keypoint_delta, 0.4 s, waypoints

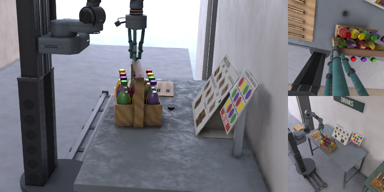R -30 418 1876, 0 100 -1, 81 0 -59, 29. Base. Camera 660, 1 31 95, 100 -3 0

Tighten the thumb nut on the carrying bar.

R500500500537500515466500486 B500500500
